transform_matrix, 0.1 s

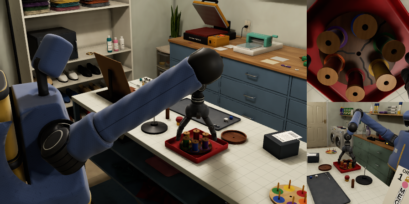R 724 -38 59, -1 0 -100, -87 50 1, 152, tips 0 -89 178, 15 86 180, -15 86 180. Camera -105 -1404 899, 38 84 -38, 91 -41 -2
matrix: -0.497 -0.868 -0.007 0.724 -0.868 0.497 0.001 -0.038 0.003 0.007 -1.000 0.059; gripper: 0.152; thumb: 0.000 -0.089 0.178; index: 0.015 0.086 0.180; middle: -0.015 0.086 0.180

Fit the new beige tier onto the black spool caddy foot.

matrix: -0.500 -0.866 -0.010 0.724 -0.866 0.500 -0.003 -0.045 0.007 0.008 -1.000 0.094; thumb: 0.000 -0.091 0.177; index: 0.015 0.089 0.179; middle: -0.015 0.088 0.179
